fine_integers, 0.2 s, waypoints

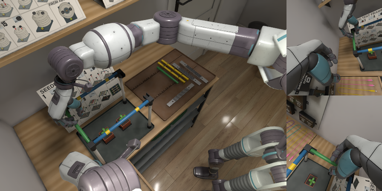R 830 -29 350, -15 -16 -97, 68 70 -22, 17, tips 22 40 153, 33 78 154, 9 78 154. L 698 201 437, 0 0 -100, -94 34 0, 36, tips 21 -30 154, 34 -86 155, 9 -86 154. Base. Camera 532 303 1003, 4 -57 -82, -100 -6 -1
82971,-2854,35037,-11399,-28204,3194,1722,2188,4015,15265,3345,7783,15437,891,7772,15424,69822,20143,43673,-18013,25699,-14,3594,2118,-2971,15361,3356,-8599,15456,925,-8611,15435,0,0,0

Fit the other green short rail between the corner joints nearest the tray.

80084,-6819,37237,-11400,-28165,3176,1981,2108,3769,15259,3416,7770,15424,890,7867,15418,69763,19992,43729,-18005,25687,4,3577,2117,-2910,15356,3370,-8656,15457,849,-8628,15432,-6,8,0
